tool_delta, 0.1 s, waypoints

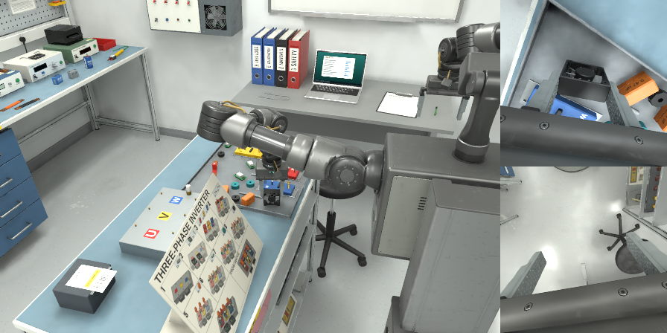R 591 581 1156, 0 100 0, -97 0 26, 110. L 54 873 1142, 0 100 -1, -100 0 4, 59. Base. Camera 928, -2 55 83, 100 3 0

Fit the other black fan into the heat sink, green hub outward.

R500500500 L500503478500499501495 B500500500
